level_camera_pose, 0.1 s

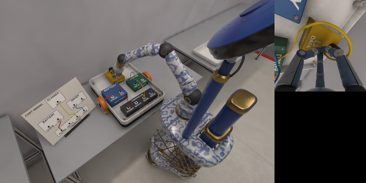R -174 913 975, -29 89 35, -56 -46 69, 1, tips 0 -6 145, 8 4 146, -9 5 146. Base. Camera 1824, 1 76 64, 100 -1 0
R457728494471589535444454569001t500500500i500500500m500500500 B500500500

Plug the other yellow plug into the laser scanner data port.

R456728494471589535444455569000i496498498m504498498
